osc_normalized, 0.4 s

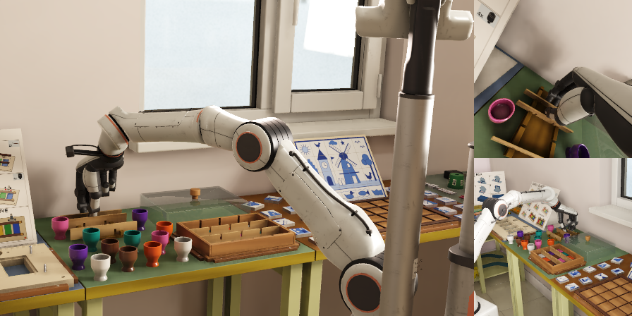R 894 31 815, 5 -2 -100, 94 -34 6, 10, tips 22 51 176, 34 82 178, 9 82 178, -14 57 94, -30 55 85. Base. Camera -564 1143 1382, 64 -74 -22, -75 -66 4

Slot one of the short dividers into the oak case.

[0.000, 0.000, 0.000, 0.000, 0.000, 0.000, 1.00, 0.000, 0.048, 0.000, -0.004, -0.019, -0.002, 0.000, -0.020, -0.005, 0.000, 0.000, 0.000, 0.000, 0.000, 0.000, 0.000, 0.000, 0.000]
